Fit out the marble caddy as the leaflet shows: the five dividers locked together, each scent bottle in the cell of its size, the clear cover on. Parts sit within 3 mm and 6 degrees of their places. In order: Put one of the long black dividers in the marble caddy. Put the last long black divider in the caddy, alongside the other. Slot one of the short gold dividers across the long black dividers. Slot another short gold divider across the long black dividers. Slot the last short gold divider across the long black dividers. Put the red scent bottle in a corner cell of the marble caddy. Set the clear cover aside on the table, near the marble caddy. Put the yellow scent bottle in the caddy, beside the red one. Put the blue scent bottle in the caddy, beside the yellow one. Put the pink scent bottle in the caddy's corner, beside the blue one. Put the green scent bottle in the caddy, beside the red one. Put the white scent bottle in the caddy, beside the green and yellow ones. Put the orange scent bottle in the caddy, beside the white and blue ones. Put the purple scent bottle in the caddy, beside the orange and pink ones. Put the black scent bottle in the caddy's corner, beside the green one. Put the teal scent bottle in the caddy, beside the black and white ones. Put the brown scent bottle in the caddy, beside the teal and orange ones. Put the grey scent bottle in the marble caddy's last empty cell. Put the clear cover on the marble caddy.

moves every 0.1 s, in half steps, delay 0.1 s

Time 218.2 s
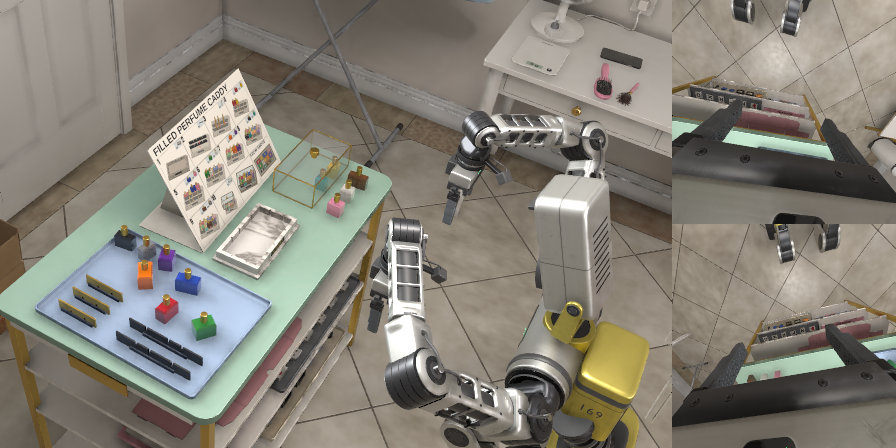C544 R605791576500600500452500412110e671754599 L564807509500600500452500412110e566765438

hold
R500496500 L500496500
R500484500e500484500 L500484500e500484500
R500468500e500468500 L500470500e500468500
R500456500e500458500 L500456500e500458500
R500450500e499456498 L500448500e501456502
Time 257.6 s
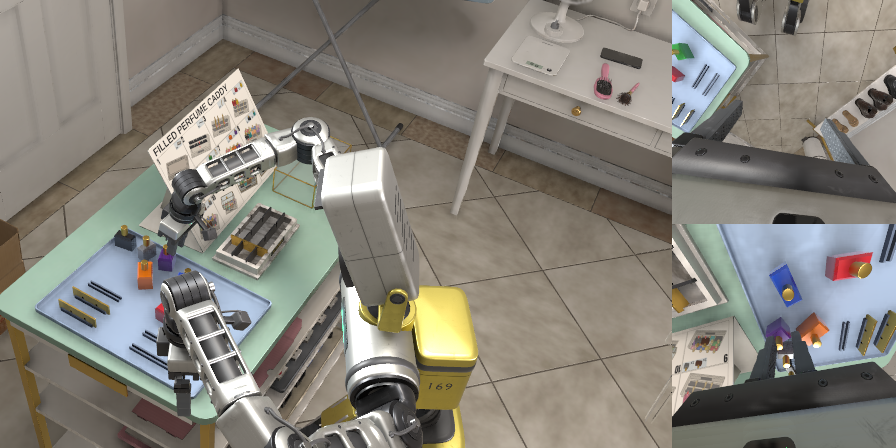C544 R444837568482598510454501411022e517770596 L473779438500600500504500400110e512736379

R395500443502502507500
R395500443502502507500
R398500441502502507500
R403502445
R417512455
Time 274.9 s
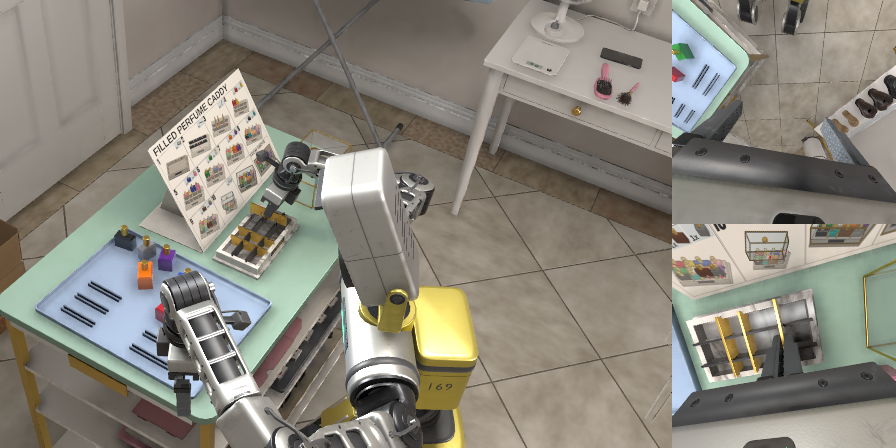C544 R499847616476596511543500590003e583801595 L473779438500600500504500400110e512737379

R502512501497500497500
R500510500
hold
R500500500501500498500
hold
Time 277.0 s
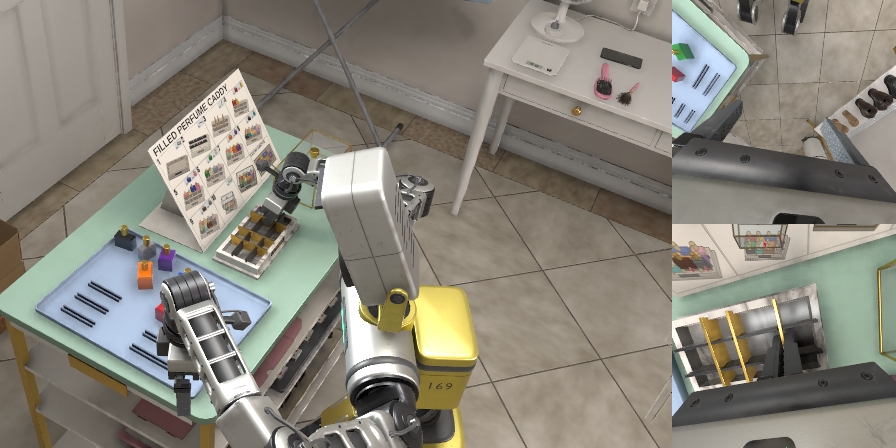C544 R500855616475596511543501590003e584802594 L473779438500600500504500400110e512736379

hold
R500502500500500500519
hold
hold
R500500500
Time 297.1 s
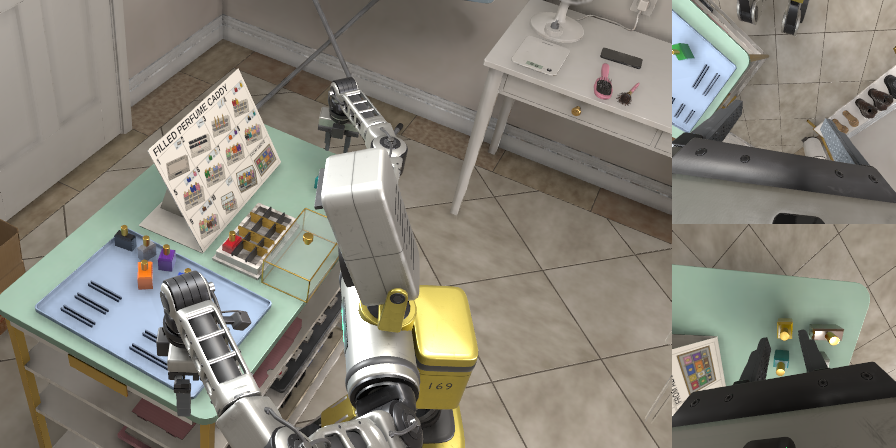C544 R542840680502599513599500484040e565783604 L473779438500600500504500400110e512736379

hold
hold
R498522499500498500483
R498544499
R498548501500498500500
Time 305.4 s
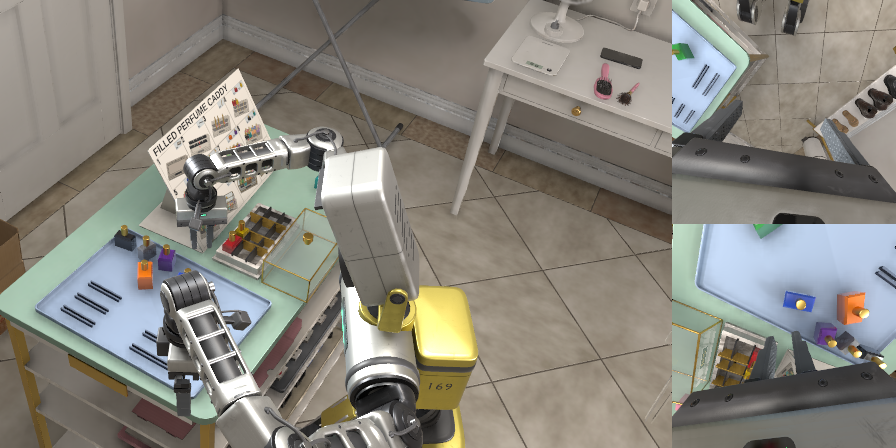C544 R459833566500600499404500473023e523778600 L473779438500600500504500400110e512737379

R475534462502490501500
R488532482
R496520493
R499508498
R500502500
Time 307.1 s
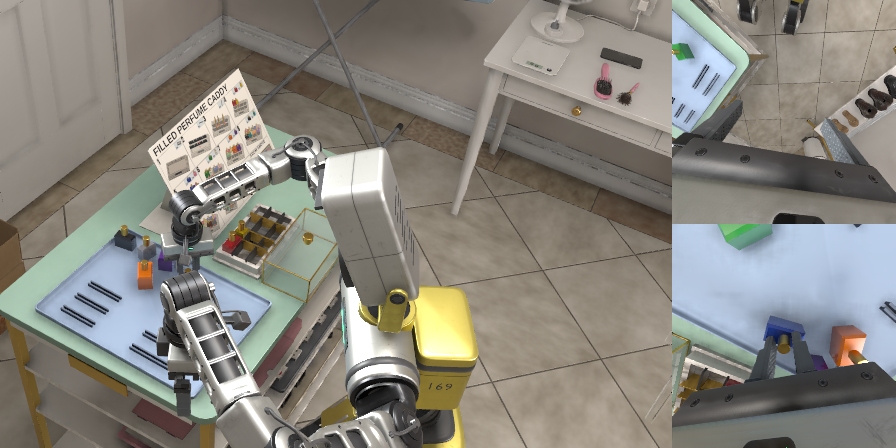C544 R456850560500600500405500469023e517783597 L473779438500600500504500400110e512737379

hold
hold
R500484500
R500458500
R500428500500502500500
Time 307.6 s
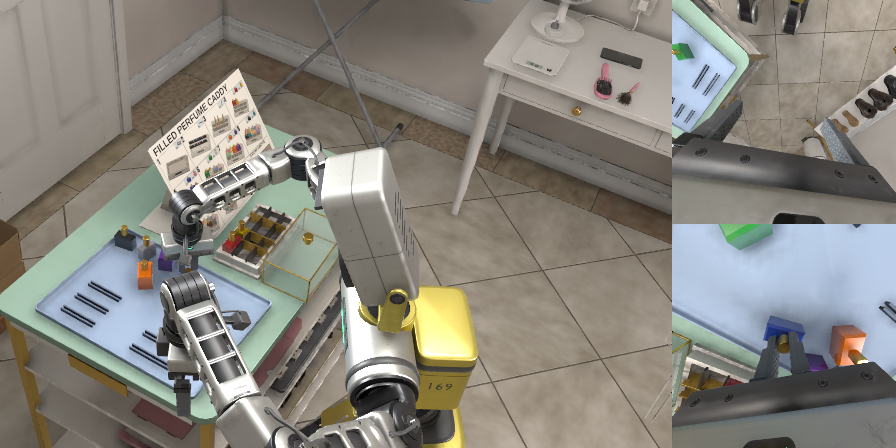C544 R456847560500600500405500469015e517782597 L473779438500600500504500400110e512737379

R502404501500506500500
R508404515500522500500
R522424535500546500500
R535454555500566500500
R543480570501582498500
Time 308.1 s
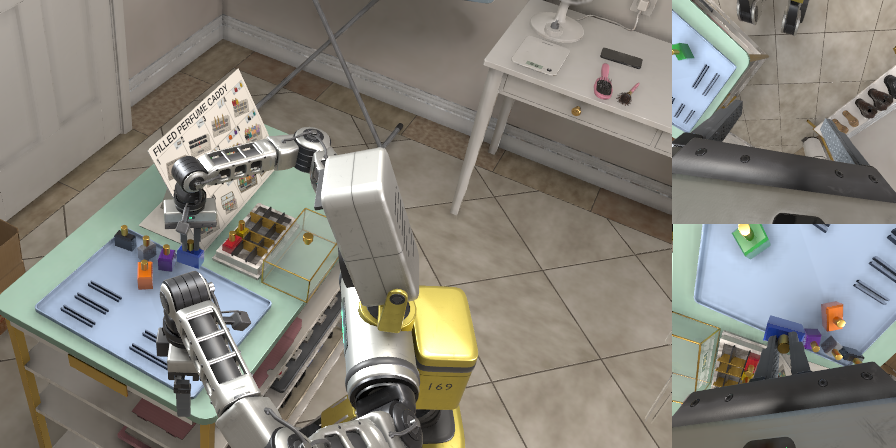C544 R458827564500600500401500487015e521778599 L473779438500600500504500400110e512737379

R548494577501590498500
R549500578500592500500
R549500578500590500500
R549500580500590500500
R549500580500592500500
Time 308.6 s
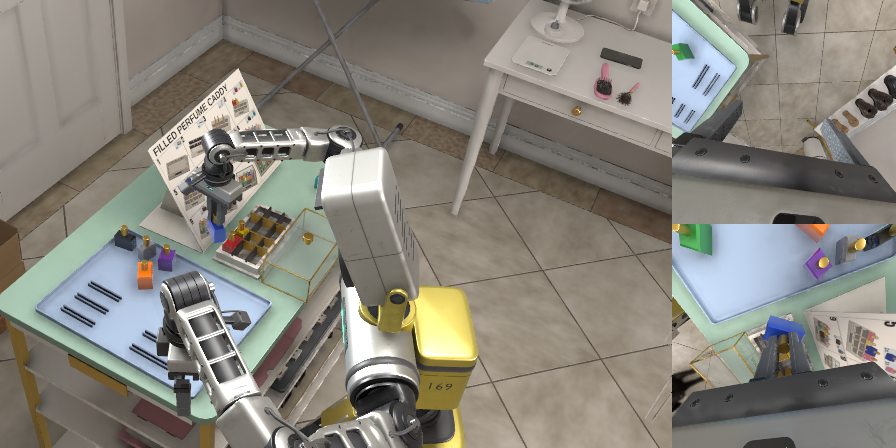C544 R471824584500600499424500564015e540779605 L473779438500600500504500400110e512737379

R551500580500592500500
R550504582502578499500e556512501 Le500500500
R550510582502554499500
R542530567500530500500
R528558543
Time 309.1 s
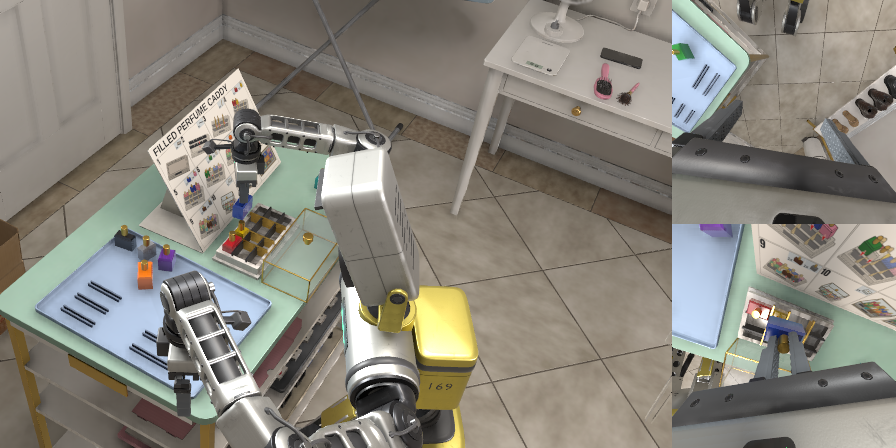C544 R485825607500600500488500599015e556781606 L473779438500600500504500400110e512737379

R513562520
R504548507
R501530502
R500512500
hold
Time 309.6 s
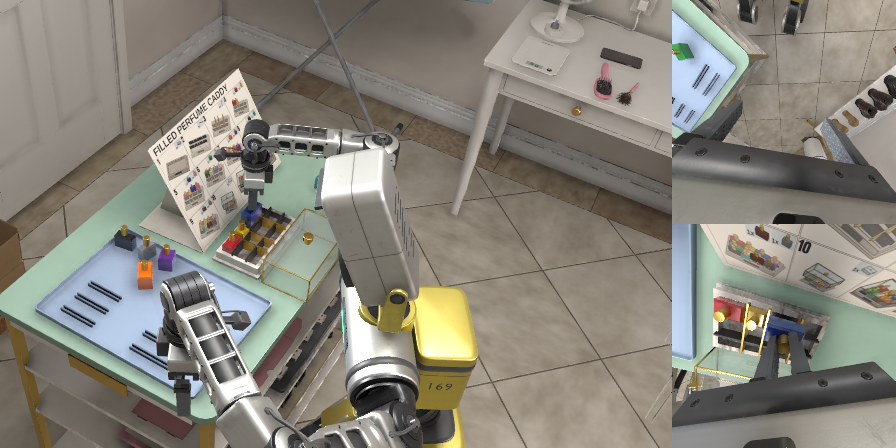C544 R489838613500600500493500600015e561781605 L473779438500600500504500400110e512737379

hold
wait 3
R501502498
R501506498
R500508500
R500510500
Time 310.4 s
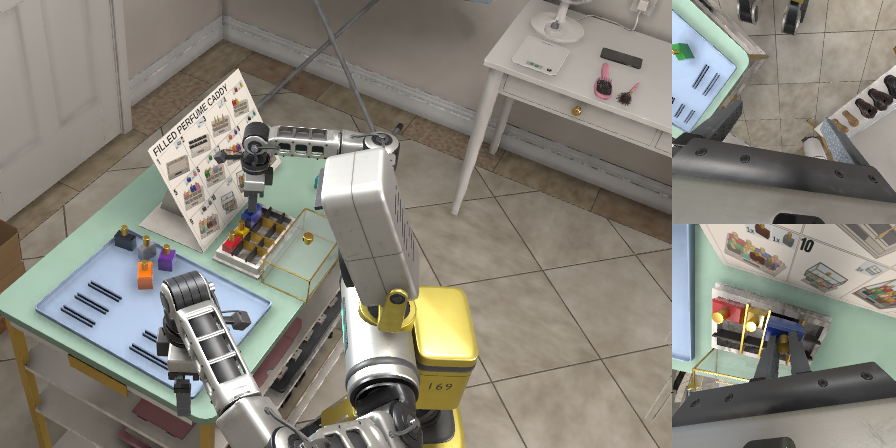C544 R489840613500600500492500600015e561781605 L473779438500600500504500400110e512737379

R500510500
R500510500
R500510500
R500512500
R500512500
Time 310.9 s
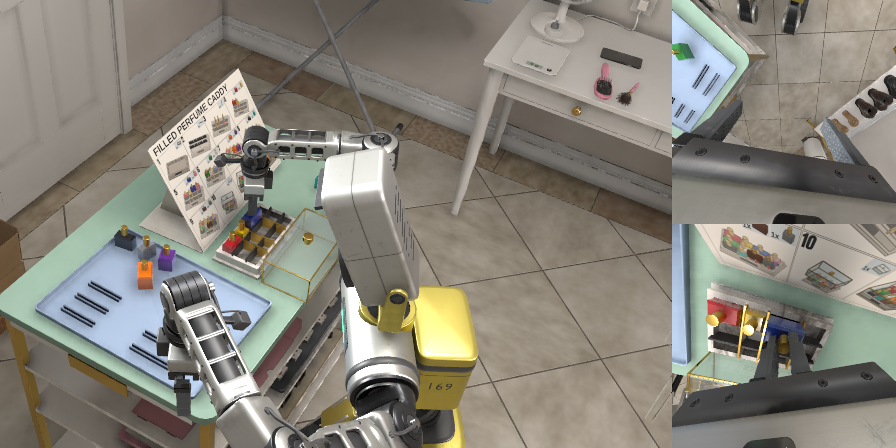C544 R489843613500600500492500600015e561781605 L473779438500600500504500400110e512737379

R500510500
R500510500
R500510500
R500510500
R500510500
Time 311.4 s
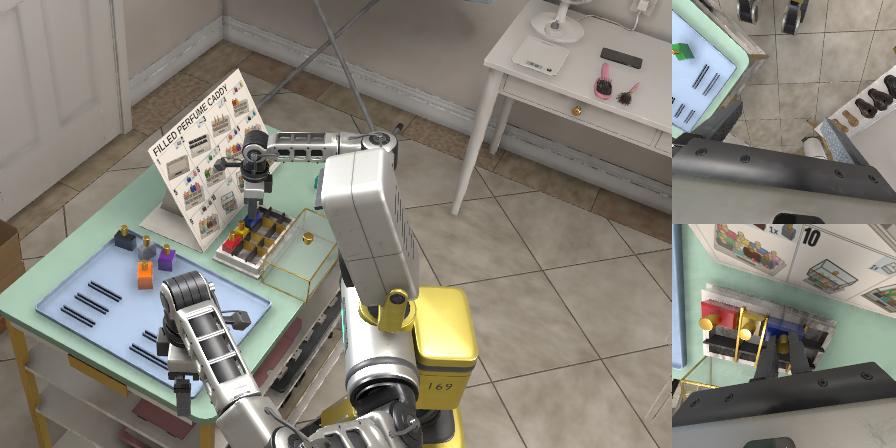C544 R489846613500600500492500600015e560781605 L473779438500600500504500400110e512737379

R500510500
R500508500
hold
hold
R499502498500500500510
R499502498500500500508
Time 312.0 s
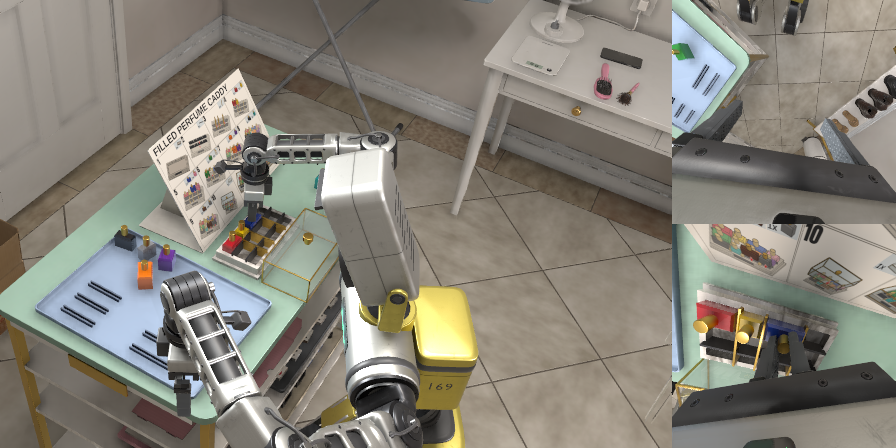C544 R489847613500600500492500600015e560781605 L473779438500600500504500400110e512737379

R500502500
hold
R500492500
R500466500
R505442503e513504497
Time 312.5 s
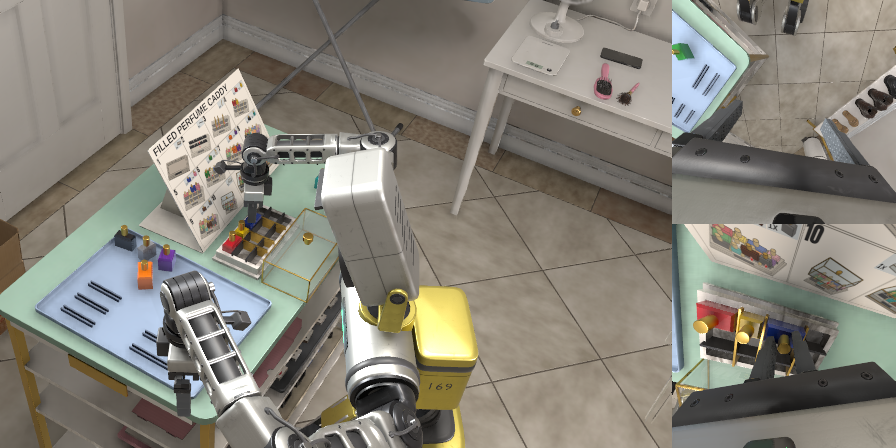C544 R489847613500600500492500600023e560781605 L473779438500600500504500400110e512737379

R522436510500502500500e524510496
R540446519500504500500
R566468532500514500500
R588488542501524498500
R600498550501532498500e577512475
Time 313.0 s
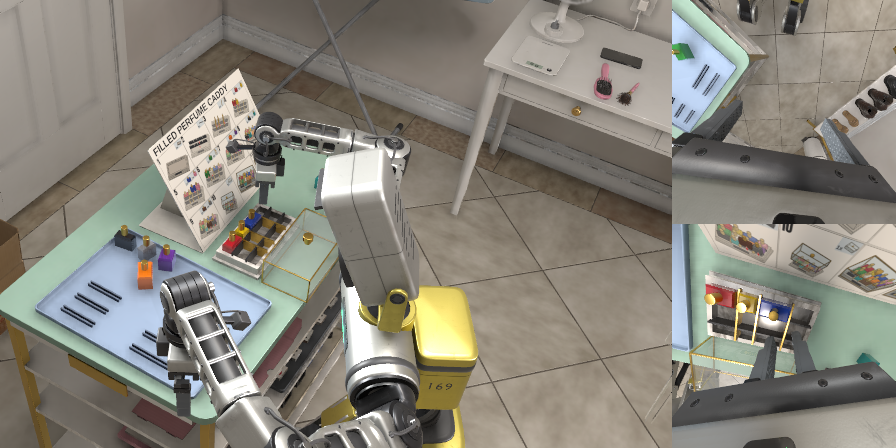C544 R498833617499600500498500600023e569782604 L473779438500600500504500400110e512737379

R604500551500536500500
R606500552500538500500
R606500552501538498500e563506467
R602502550501538498500
R593508546498532499500
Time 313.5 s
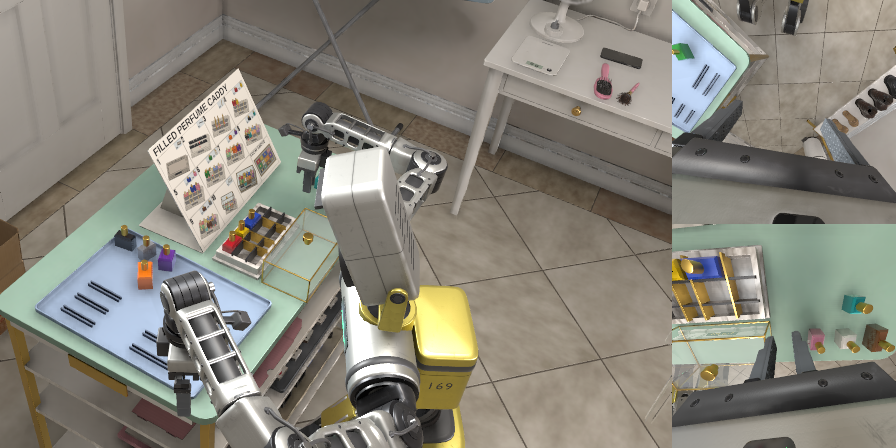C544 R526833631500600501531500595023e589785595 L473779438500600500504500400110e512736379

R573522536500520500500
R550534524500510500500
R525534513e511514491
R509526505501502498500
R501514502
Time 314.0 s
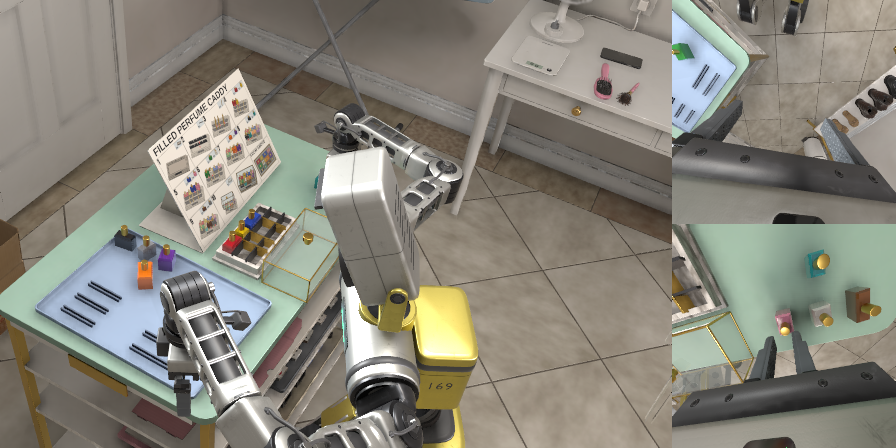C544 R544839640499600500547501588023e596786590 L473779438500600500504500400110e512737379

R500504500
hold
hold
R500522500
R500544500
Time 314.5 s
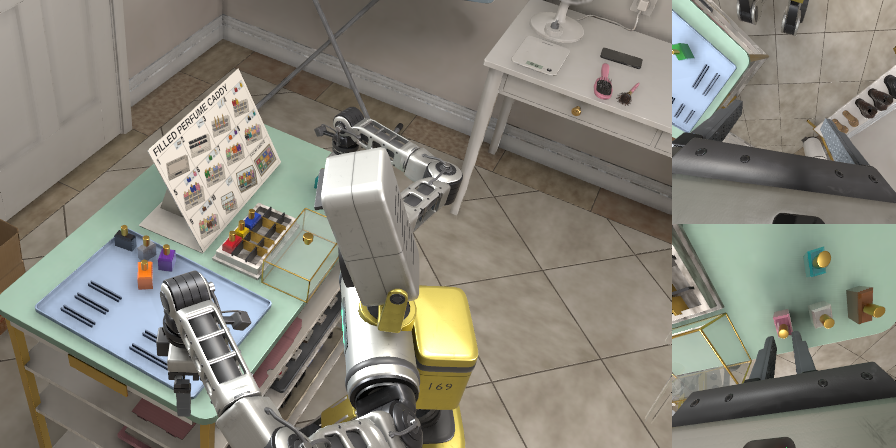C544 R544841640500600500547500588023e596787590 L473779438500600500504500400110e512737379

R500548500
R498538499e498514499
R498520499e498512499
R500506500
hold
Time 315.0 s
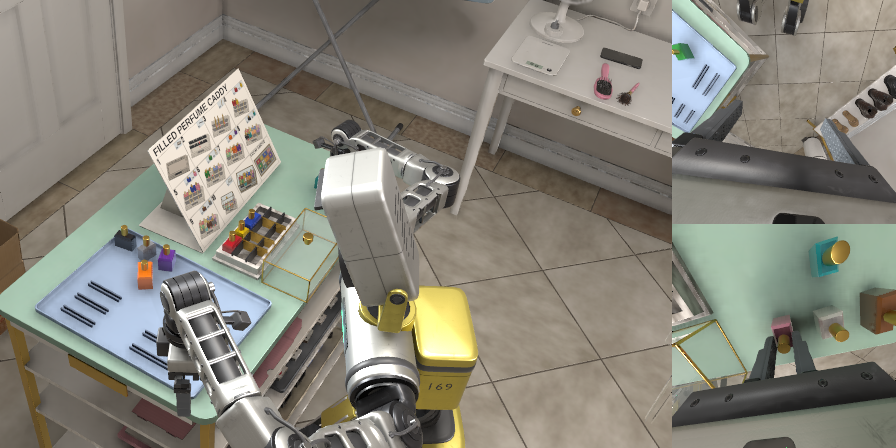C544 R544851640501600500547500588023e596789590 L473779438500600500504500400110e512737379

hold
R500500500500500500477
hold
hold
hold
R500496500
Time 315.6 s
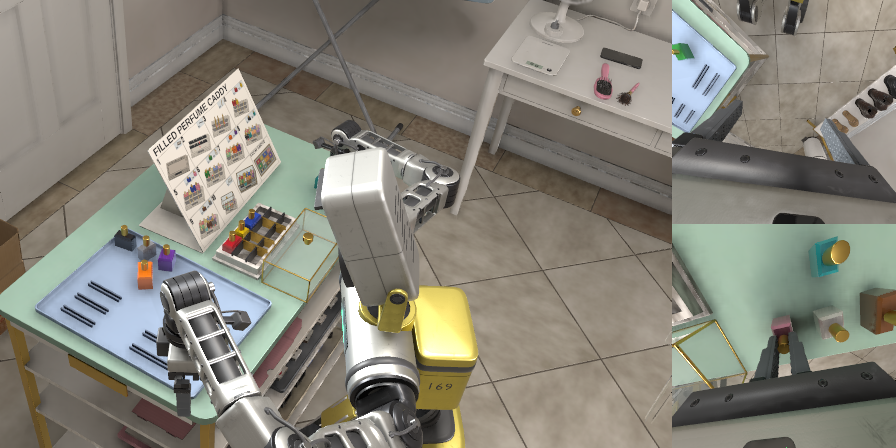C544 R544851640500600500547500588015e596789590 L473779438500600500504500400110e512737379

R500474500
R500448500
R500418500e502482501
R496400499500494500500e499480502
R483408495500474500500
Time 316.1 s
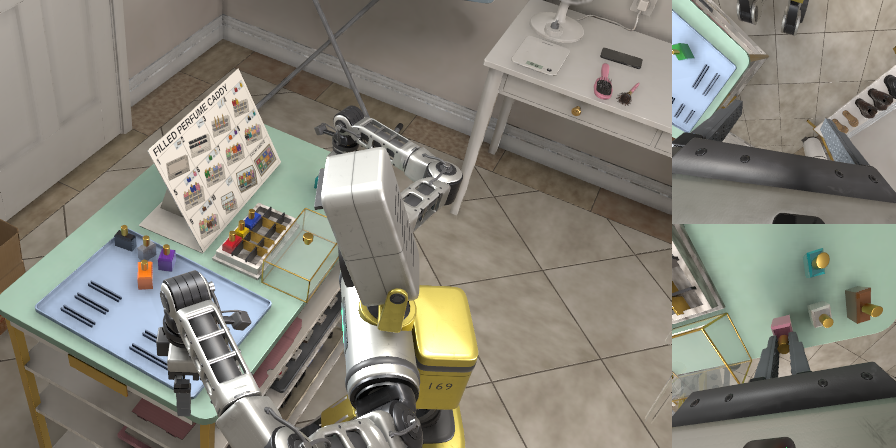C544 R544837640500600500547500588015e596786590 L473779438500600500504500400110e512736379

R467430491500452500500e484464514
R446458483498432499500e474464520
R429480479498418499500e463478523 Le502496501
R421494477500414500500e458492524
R421498477500414500500e454498525
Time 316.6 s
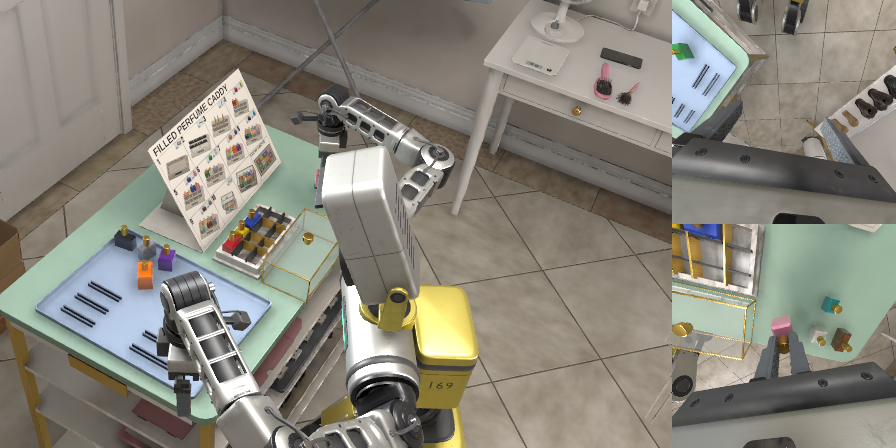C544 R530824636500600500491500600015e590779595 L473779438500600500504500400110e512736379

R421498477500414500500e450502526
R419500476500414500500e448502523
R419502476500414500500e440500523
R418502476500420500500
R419510476499444502500
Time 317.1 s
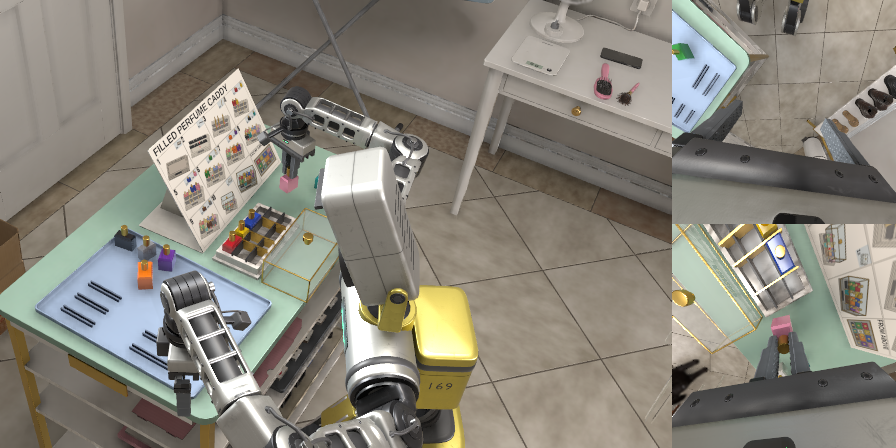C544 R508824629501600500421501561015e576778602 L473779438500600500504500400110e512736379

R427524478499468502500
R450548485
R473564493
R490556497502500501500
R498536499
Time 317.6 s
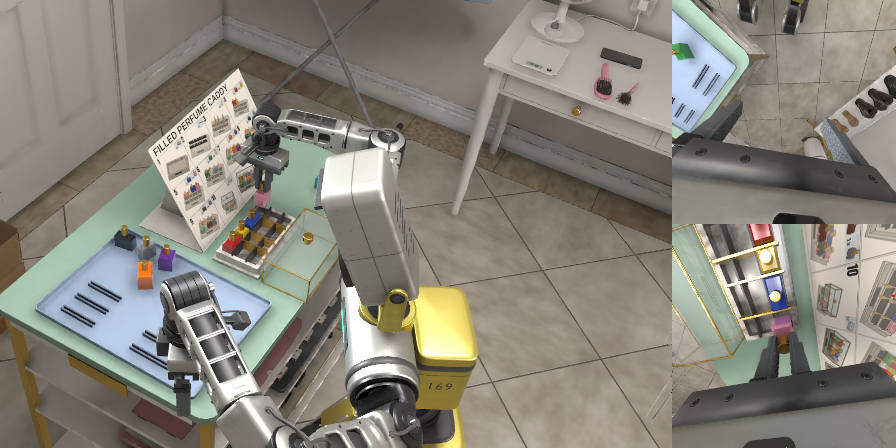C544 R494835625500600500410500543015e563778605 L473779438500600500504500400110e512736379

R502516501
R502504501
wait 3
R500500500
R502502501499500502500
R502506501
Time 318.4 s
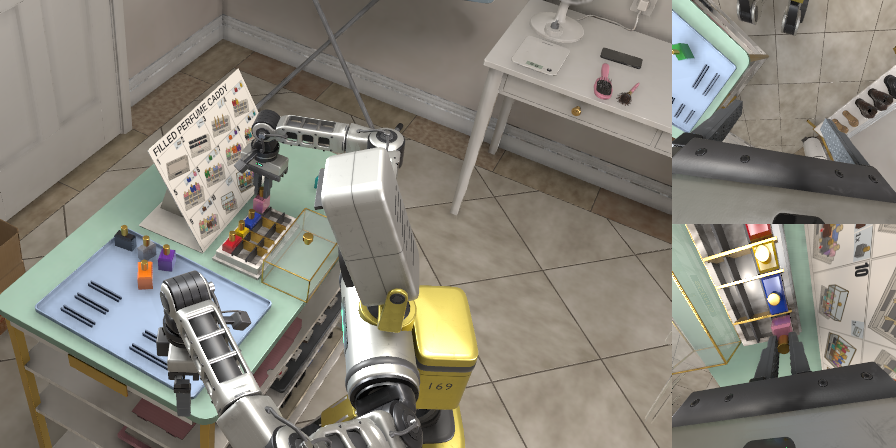C544 R494838625500600501410500543015e563778605 L473779438500600500504500400110e512736379

R500510500
R501512498
R501510498
R500510500
R500510500
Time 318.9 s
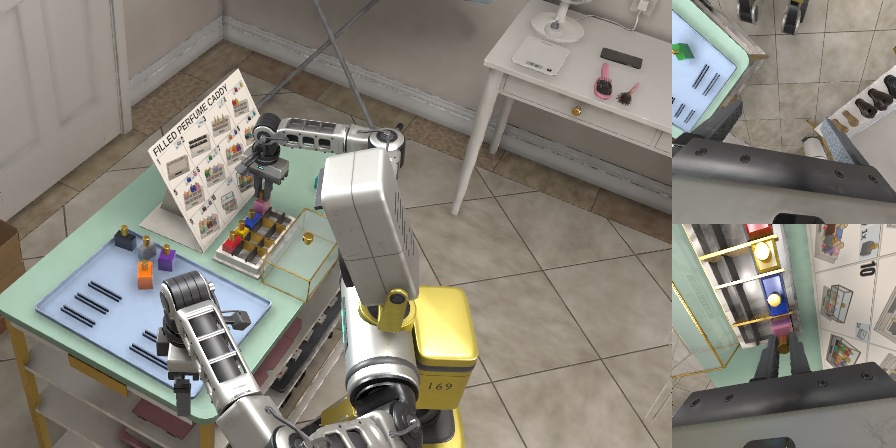C544 R494841625499600501410499543015e564778605 L473779438500600500504500400110e512736379

R500512500
R500512500
R500510500
R500510500
R500510500
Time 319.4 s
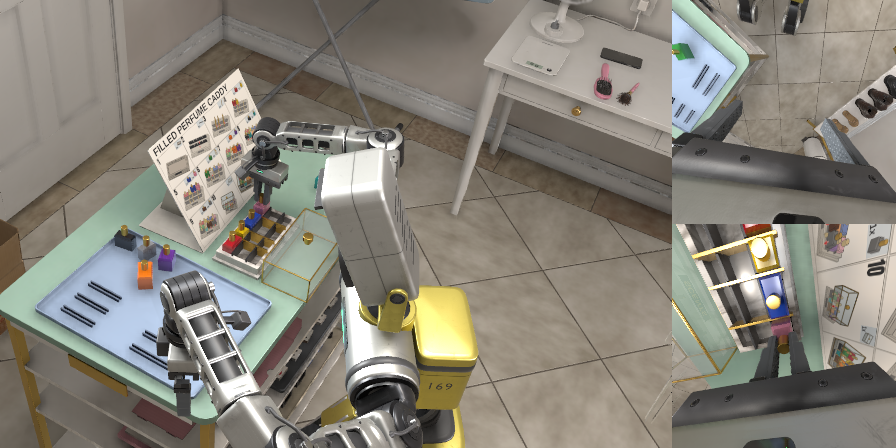C544 R494844625499600501410499543015e563778605 L473779438500600500504500400110e512736379

R500510500
R500510500e499508502
R500512500
R500508500
hold
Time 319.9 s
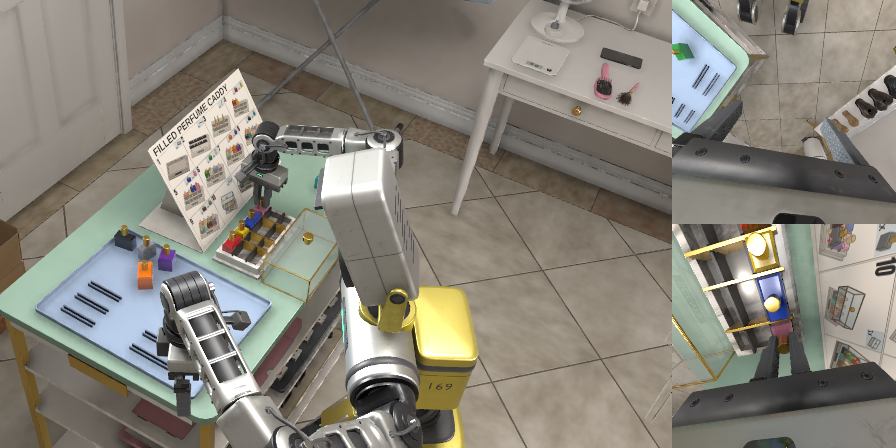C544 R494847625499600501410499543015e563779605 L473779438500600500504500400110e512736379

hold
R500502500500500500510
R500502500500500500508
hold
hold
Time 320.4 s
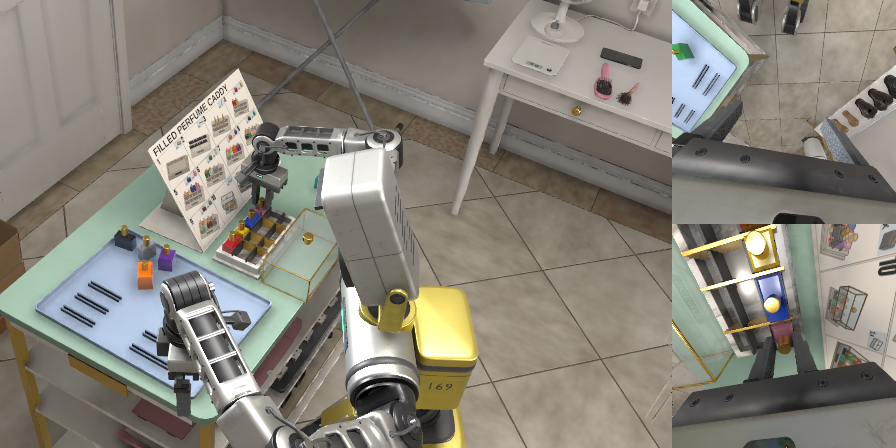C544 R494848625499600501410499543023e563779605 L473779438500600500504500400110e512736379

R500492500
R499462498
R496436491
R493434471
R486448444498496499500
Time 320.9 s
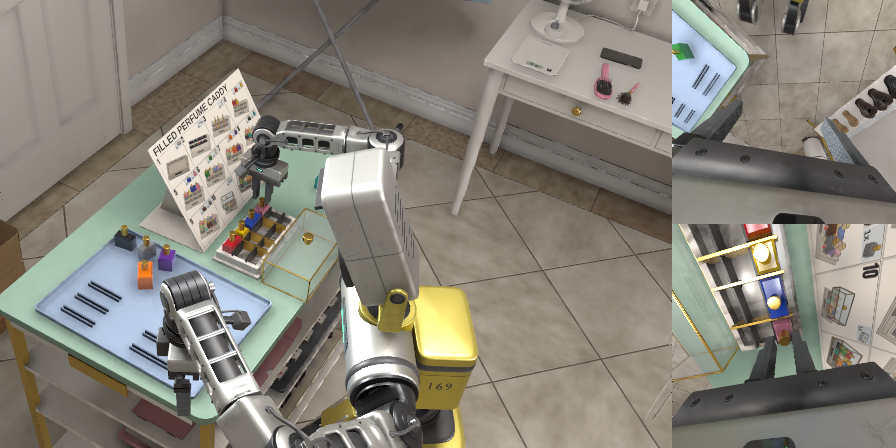C544 R494838623499600501410499543023e564778605 L473779438500600500504500400110e512736379

R478472413498486499500
R470490390500476500500
R468498381501468498500
R467500377499462498500
R467502377498460499500
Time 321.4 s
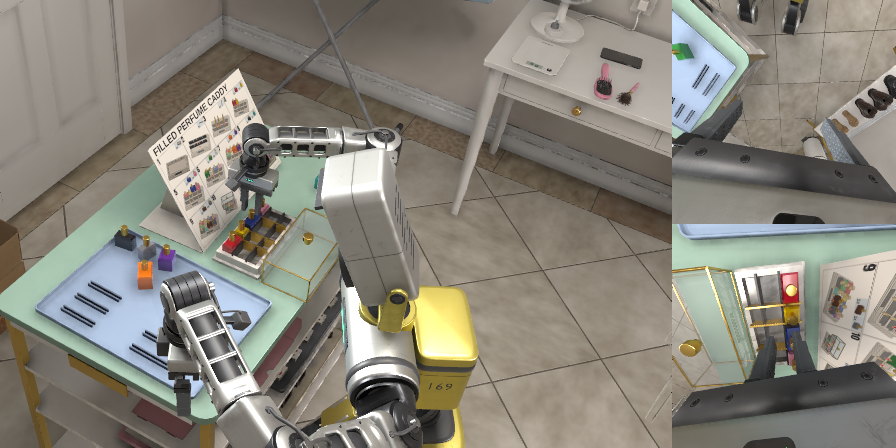C544 R488833600499600501404499527023e560778605 L473779438500600500504500400110e512736379

R469502378500458500500
R469500378500458500500
R467500377498460499500
R467500377498460499500e399506481 Le500500500
R467500377498460499500e394502471
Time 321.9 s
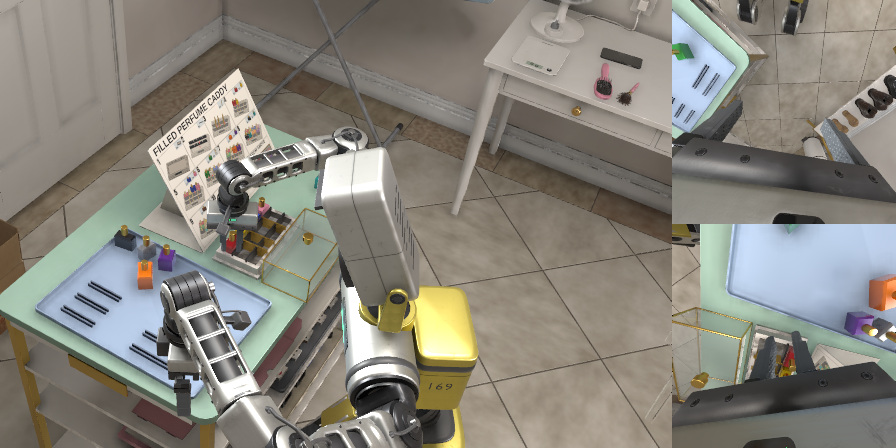C544 R479833566500600501401500488023e539780605 L473779438500600500504500400110e512736379

R466498379498462499500e390500462
R470506382498468499500
R473516401500478500500
R481528426500488500500
R491532458
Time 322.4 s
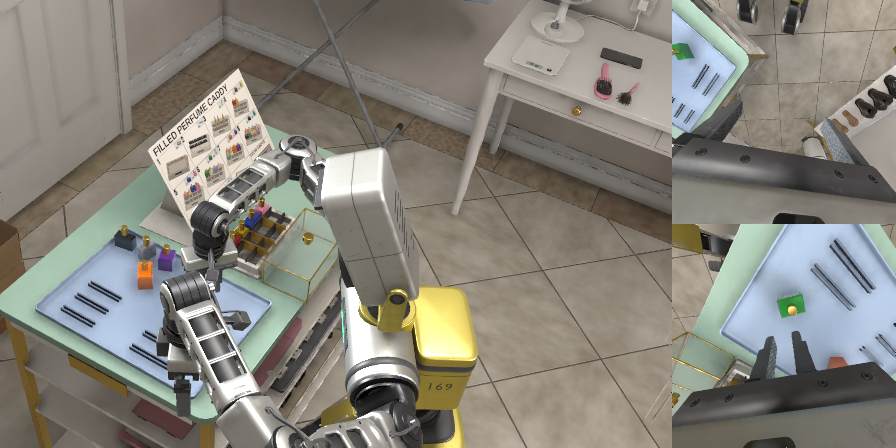C544 R470834534501600501409501458023e511781593 L473779438500600500504500400110e512736379

R496528484
R499516498
hold
hold
hold
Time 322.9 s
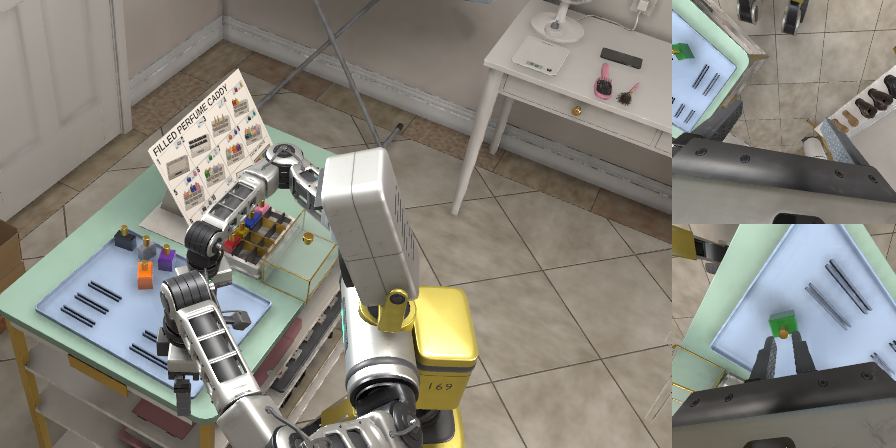C544 R469840528500600500410501456023e506784590 L473779438500600500504500400110e512736379

hold
R500522500
R502544501
R501548502
R499538502
R500520500
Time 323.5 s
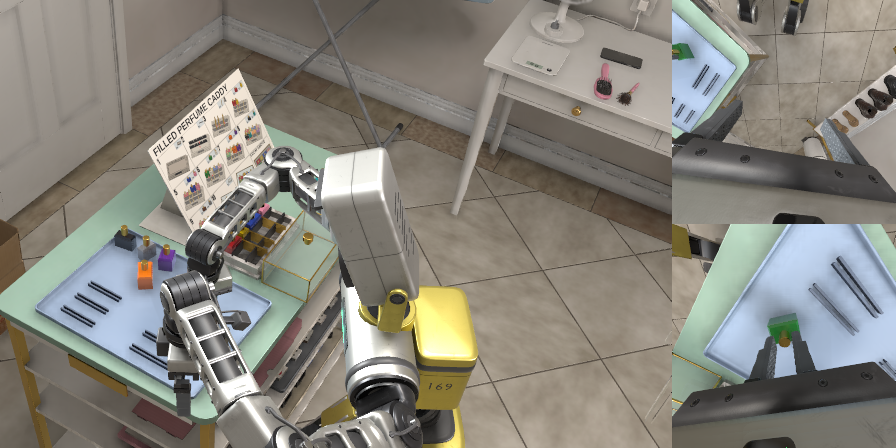C544 R469847529500600500410501456023e506787590 L473779438500600500504500400110e512736379

hold
hold
R500500500
R500500500500500500477
hold
hold
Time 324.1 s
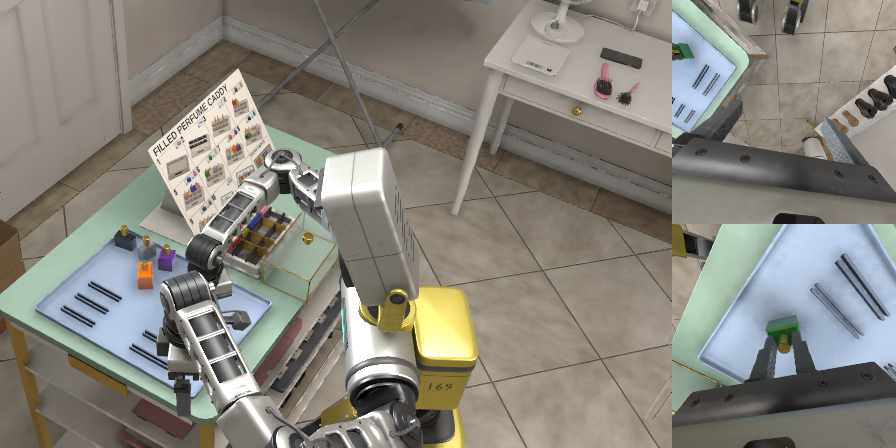C544 R469850529500600500410500456021e506788590 L473779438500600500504500400110e512736379

hold
R500496500
R500472500
R498444499
R499414502
R502398507500496500500
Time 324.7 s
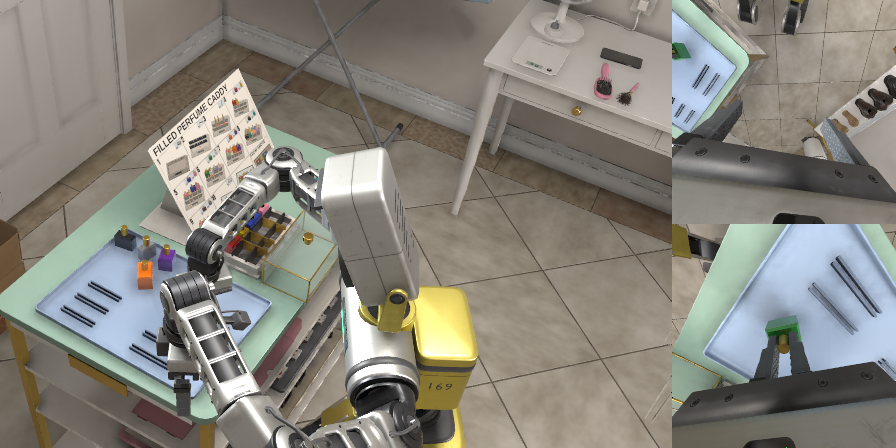C544 R469844529500600500410500456015e506786590 L473779438500600500504500400110e512736379

R510410525500488500500e518464517
R516438550500478500500e542472528
R523468583500468500500
R531488606500460500500
R535496617501456498500
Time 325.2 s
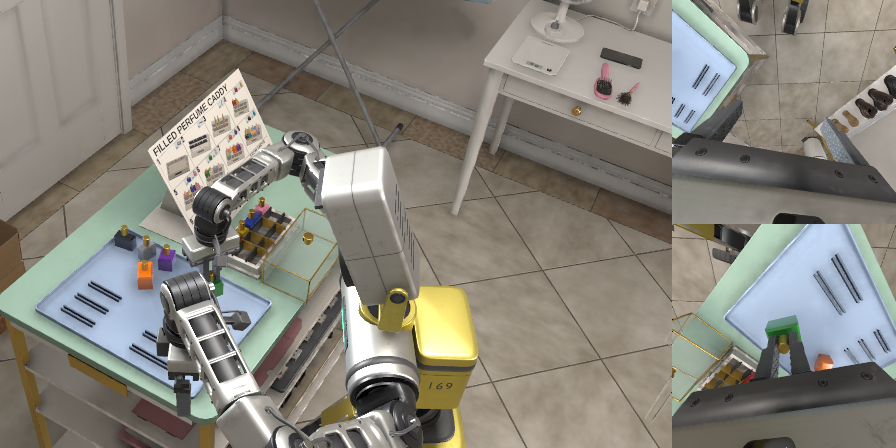C544 R472824540500600500418500443015e516778597 L473779438500600500504500400110e512736379

R536500621501454498500
R536500621500454500500
R536500621502456501500
R532508610502468501500
R528520595502482501500e565504503
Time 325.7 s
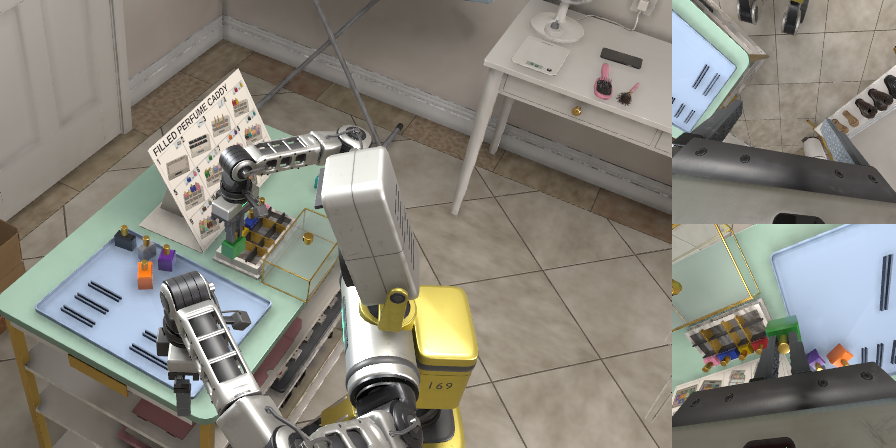C544 R482824573500600500449499414015e546779605 L473779438500600500504500400110e512736379

R518544563502490499500e541506501
R510562534e520502501
R502558515500500500500e508500500
R501540504
R501520498
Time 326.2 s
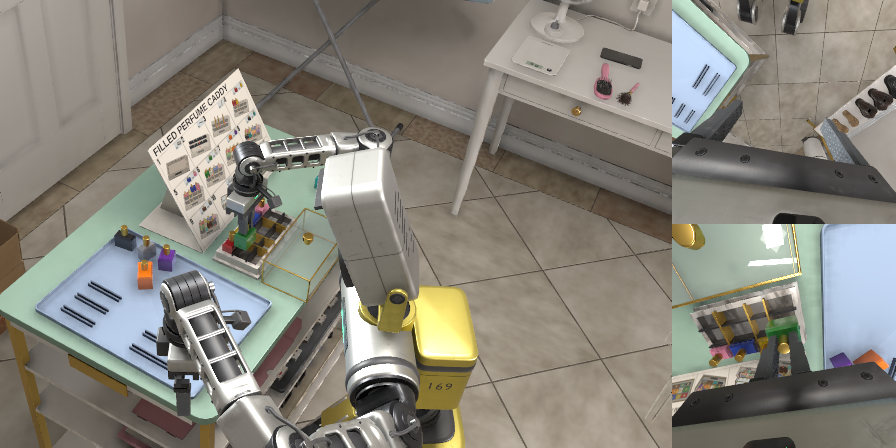C544 R486836588500600500457500410015e556779606 L473779438500600500504500400110e512736379

R501504498
hold
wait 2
R500500500
R500504500
R502508501500498500500
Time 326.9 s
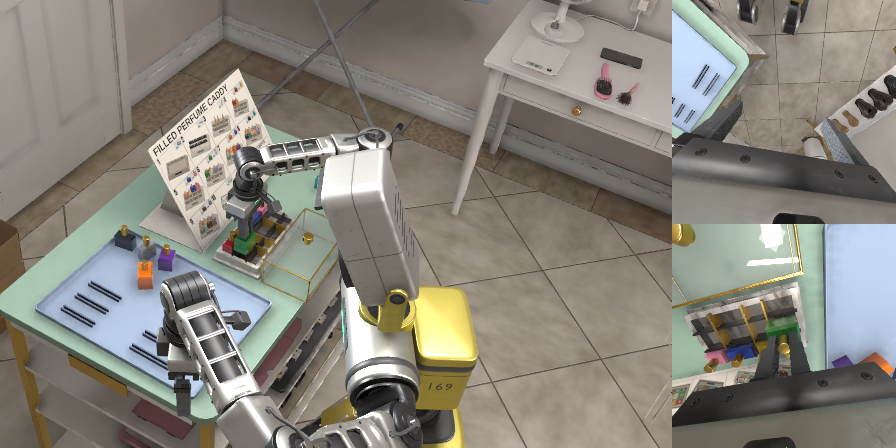C544 R487838588500600500456500410015e557779606 L473779438500600500504500400110e512736379

R502510501
R502510501
R500510500
R498510499
R498510499
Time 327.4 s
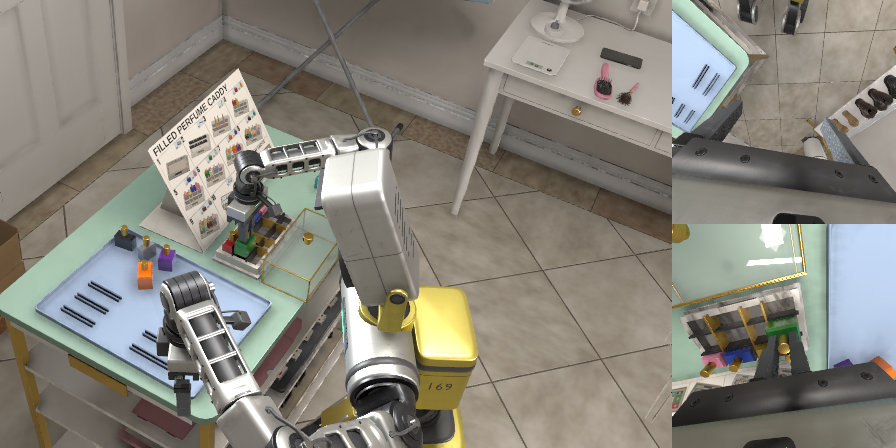C544 R487841588500600500457500410015e557779605 L473779438500600500504500400110e512736379

R500510500
R502510501
R501510498
R500512500
R500512500
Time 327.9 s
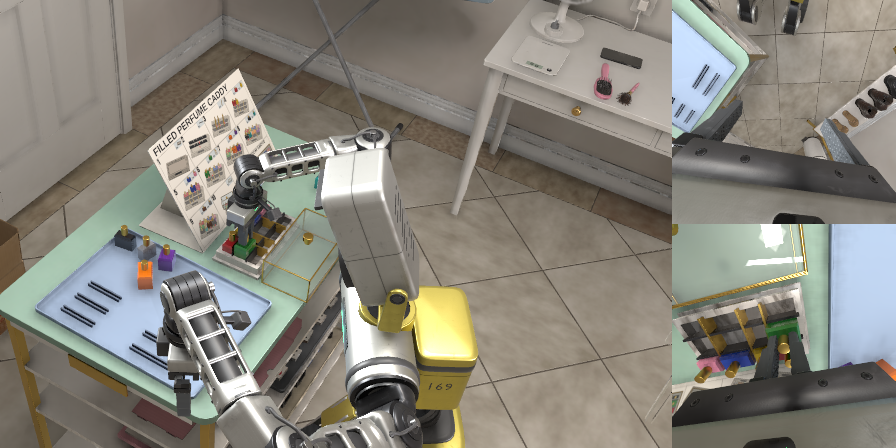C544 R487844588500600500457500410015e556779606 L473779438500600500504500400110e512736379

R500510500
R500510500
R500510500
R500508500
hold
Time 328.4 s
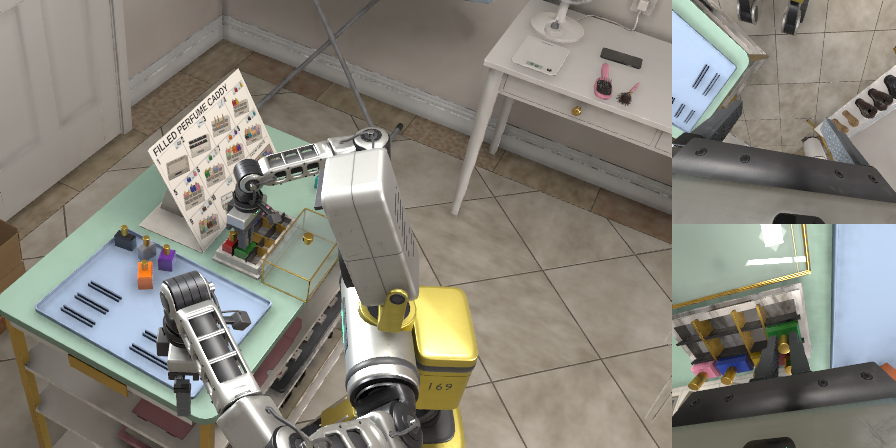C544 R487847588500600500457500410015e556779606 L473779438500600500504500400110e512736379

hold
R500502500500500500510
R500502500500500500508
hold
R502480501
R501448502
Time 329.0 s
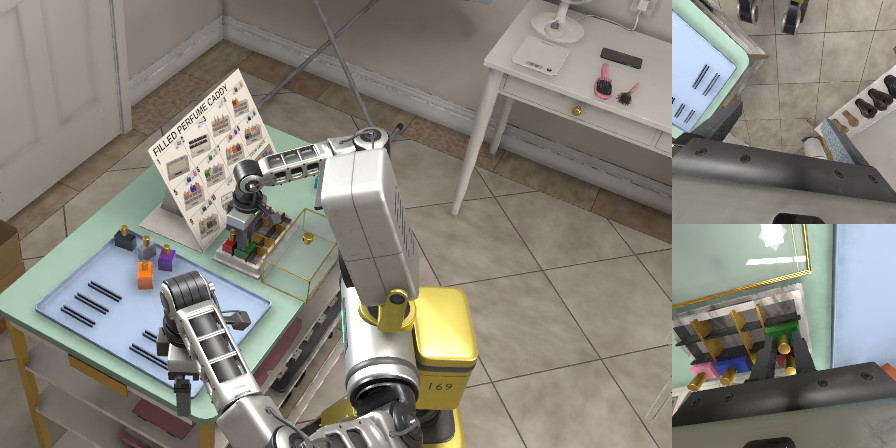C544 R487847588500600500457500410023e556779606 L473779438500600500504500400110e512736379

R511434511500502500500
R528438526500504500500
R547458550500514500500e560500493
R566480570500530500500e576502485
R579496582501548498500e582504481
